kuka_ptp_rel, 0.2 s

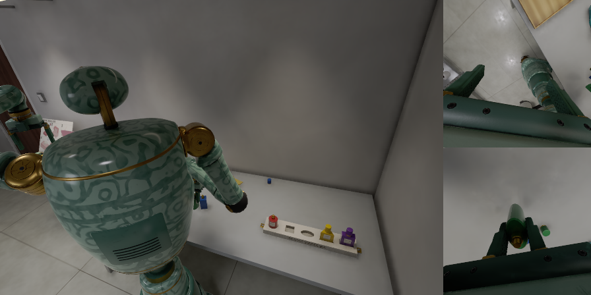R joints -10 23 -20 128 69 -136 -60, 251 -214 119, 1 1 -100, 62 78 1, 30. L joints 130 63 -112 94 152 -125 74, 430 391 504, 0 0 -100, 0 -100 0, 110. Torso joints 478. Base. Camera -648 -137 899, 84 -23 -49, -31 -95 -8

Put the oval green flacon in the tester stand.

R: PTP_REL {A1 -3.96, A2 4.27, A3 9.99, A4 1.37, A5 4.87, A6 1.98, A7 0.48}
R: GRIP(19.8)
L: PTP_REL {A1 -0.10, A2 0.18, A3 0.03, A4 0.08, A5 -0.15, A6 0.08, A7 -0.12}
